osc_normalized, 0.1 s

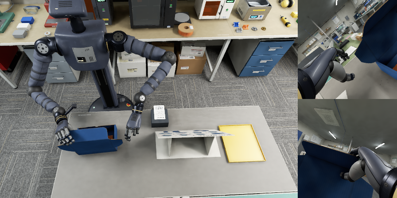R 617 -57 246, 72 52 -45, 52 1 85, 54, tips 15 12 124, 21 81 125, 4 80 125, -13 80 122, -28 82 110. L 599 248 201, 40 -15 -91, -85 31 -42, 54, tips 15 -12 125, 23 -81 126, 7 -82 125, -10 -40 66, -22 -39 59. Base. Camera 1018 316 1186, -55 6 -83, 10 99 0

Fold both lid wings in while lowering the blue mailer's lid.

[-0.006, -0.038, 0.027, 0.001, 0.115, -0.001, -0.13, 0.000, 0.000, 0.000, 0.000, 0.000, 0.000, 0.000, 0.000, 0.000, 0.000, 0.000, 0.000, 0.000, 0.000, 0.000, 0.000, 0.000, 0.000, 0.000, 0.000, 0.000, -0.13, 0.000, 0.000, 0.000, 0.000, 0.000, 0.000, 0.000, 0.000, 0.000, 0.000, 0.000, 0.000, 0.000, 0.000, 0.000, 0.000, 0.000, 0.000]
